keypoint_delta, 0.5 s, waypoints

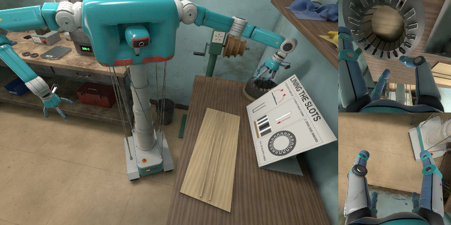R -619 688 692, -5 97 24, 66 21 -72, 126, tips 0 -73 123, 72 0 123, 0 72 123, -72 0 123. L 595 551 878, -21 97 9, 58 20 -79, 33, tips 0 23 123, 96 0 108, 0 -23 123, -96 0 108. Base. Camera 1605, 2 71 71, 100 -3 0

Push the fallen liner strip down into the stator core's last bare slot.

R500500500t500500500i500500500m500500500r500500500 L466533480510503516504496521t500500500i500500500m500501500r501500500
